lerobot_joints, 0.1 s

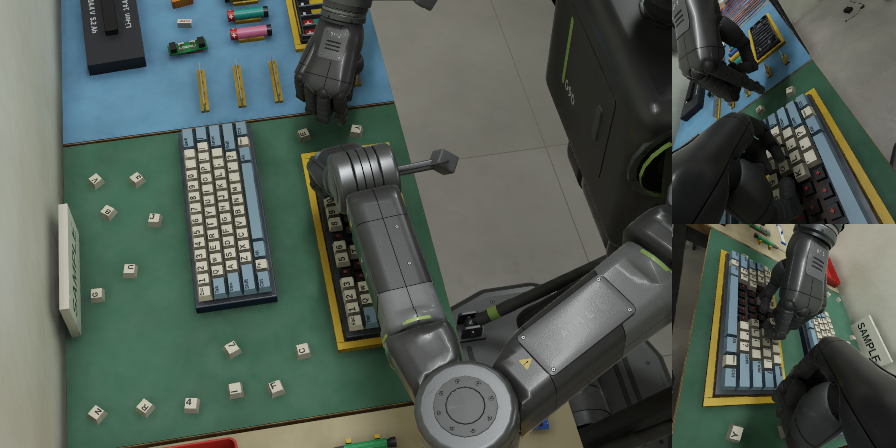R joints 102 70 -103 134 85 -47 5, 351 -165 74, 0 0 -100, 49 87 0, 0, tips 21 44 80, 18 48 124, 6 44 74, -10 41 66, -23 39 60. L joints 83 30 -87 116 81 -55 0, 354 -36 42, -1 0 -100, -8 100 0, 9, tips 17 -30 106, 18 -64 108, 6 -44 73, -9 -40 65, -21 -39 59. Torso joints 260. Base. Camera 499 738 1115, -9 -57 -82, -99 17 -1
{"right_j1.pos": 102.0, "right_j2.pos": 69.6, "right_j3.pos": -103.2, "right_j4.pos": 133.9, "right_j5.pos": 85.1, "right_j6.pos": -47.1, "right_j7.pos": 5.0, "right_grip.pos": 0, "right_thumb_x.pos": 20.9, "right_thumb_y.pos": 43.9, "right_thumb_z.pos": 80.5, "right_index_x.pos": 17.6, "right_index_y.pos": 47.5, "right_index_z.pos": 124.5, "right_middle_x.pos": 6.3, "right_middle_y.pos": 43.6, "right_middle_z.pos": 74.1, "right_ring_x.pos": -10.3, "right_ring_y.pos": 40.6, "right_ring_z.pos": 66.4, "right_little_x.pos": -22.6, "right_little_y.pos": 39.1, "right_little_z.pos": 60.2, "left_j1.pos": 82.6, "left_j2.pos": 30.3, "left_j3.pos": -87.0, "left_j4.pos": 116.0, "left_j5.pos": 80.7, "left_j6.pos": -54.6, "left_j7.pos": -0.1, "left_grip.pos": 9, "left_thumb_x.pos": 17.4, "left_thumb_y.pos": -30.0, "left_thumb_z.pos": 106.2, "left_index_x.pos": 18.1, "left_index_y.pos": -63.6, "left_index_z.pos": 107.7, "left_middle_x.pos": 6.4, "left_middle_y.pos": -43.7, "left_middle_z.pos": 73.1, "left_ring_x.pos": -9.5, "left_ring_y.pos": -39.9, "left_ring_z.pos": 65.1, "left_little_x.pos": -21.3, "left_little_y.pos": -38.8, "left_little_z.pos": 58.9, "t1.pos": 259.9, "forward.pos": 0.0, "left.pos": 0.0, "turn_left.pos": 0.0}

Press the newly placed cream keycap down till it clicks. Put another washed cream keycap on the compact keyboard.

{"right_j1.pos": 102.0, "right_j2.pos": 69.6, "right_j3.pos": -103.2, "right_j4.pos": 133.9, "right_j5.pos": 85.1, "right_j6.pos": -47.1, "right_j7.pos": 5.0, "right_grip.pos": 0, "right_thumb_x.pos": 21.1, "right_thumb_y.pos": 44.4, "right_thumb_z.pos": 80.7, "right_index_x.pos": 17.1, "right_index_y.pos": 48.2, "right_index_z.pos": 124.3, "right_middle_x.pos": 6.2, "right_middle_y.pos": 43.5, "right_middle_z.pos": 74.4, "right_ring_x.pos": -10.3, "right_ring_y.pos": 40.3, "right_ring_z.pos": 66.5, "right_little_x.pos": -22.4, "right_little_y.pos": 38.6, "right_little_z.pos": 60.4, "left_j1.pos": 82.9, "left_j2.pos": 31.5, "left_j3.pos": -85.2, "left_j4.pos": 113.7, "left_j5.pos": 73.2, "left_j6.pos": -56.3, "left_j7.pos": 20.5, "left_grip.pos": 9, "left_thumb_x.pos": 17.3, "left_thumb_y.pos": -30.3, "left_thumb_z.pos": 106.0, "left_index_x.pos": 18.1, "left_index_y.pos": -63.3, "left_index_z.pos": 107.8, "left_middle_x.pos": 6.4, "left_middle_y.pos": -43.7, "left_middle_z.pos": 74.1, "left_ring_x.pos": -9.5, "left_ring_y.pos": -40.0, "left_ring_z.pos": 65.3, "left_little_x.pos": -21.0, "left_little_y.pos": -38.8, "left_little_z.pos": 58.5, "t1.pos": 259.9, "forward.pos": -0.1, "left.pos": 0.0, "turn_left.pos": 0.0}
